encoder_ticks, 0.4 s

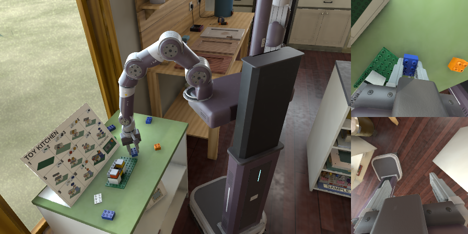R joints 46 14 14 127 0 25 -46, 262 -397 305, 0 0 -100, 0 -100 0, 94. L joints 66 42 63 63 1 12 -71, 197 498 41, 0 -1 -100, -8 -100 1, 30. Torso joints 818. Base. Camera -754 634 945, 74 -30 -60, -41 -91 -5
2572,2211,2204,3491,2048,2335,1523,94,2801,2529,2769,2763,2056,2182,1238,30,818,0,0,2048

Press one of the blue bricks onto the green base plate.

2572,2211,2204,3491,2048,2335,1524,94,2842,2575,2721,2716,2052,2233,1007,0,818,0,0,2048
